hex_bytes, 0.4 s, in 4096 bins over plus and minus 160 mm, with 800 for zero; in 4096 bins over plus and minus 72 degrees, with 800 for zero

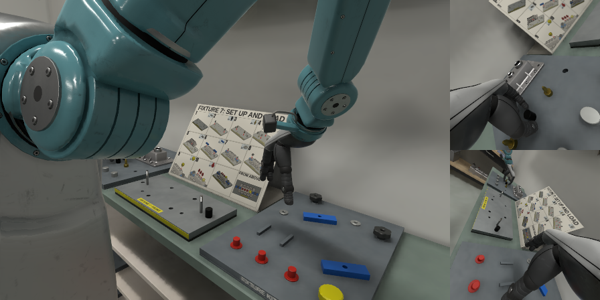R 111 200 489, 0 100 0, -21 0 98, 96, tips 15 -12 123, 21 106 124, 4 106 125. L -422 314 1009, 0 100 0, -84 0 -54, 18, tips 15 -24 124, 15 -70 126, 6 -43 74. Base. Camera 355, 1 25 97, 100 -4 0

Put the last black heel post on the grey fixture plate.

800800800800800800000800800800800800800800800800800800800800800800E357FE7CD80080C84C7F5800800800800800800
